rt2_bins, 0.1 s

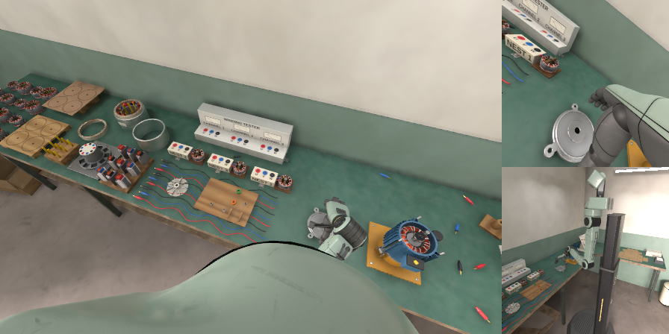R 517 -143 67, -2 4 -100, 100 -1 -2, 115, tips 20 -27 139, 27 139 141, 5 140 141, -16 140 137. Base. Head 19 54. Camera 99 23 923, 55 19 -81, 33 -94 0

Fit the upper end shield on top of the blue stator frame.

0 128 128 125 128 128 128 0 128 128 128 128 128 128 128 128 128 128 128 128 128 128 128 128 128
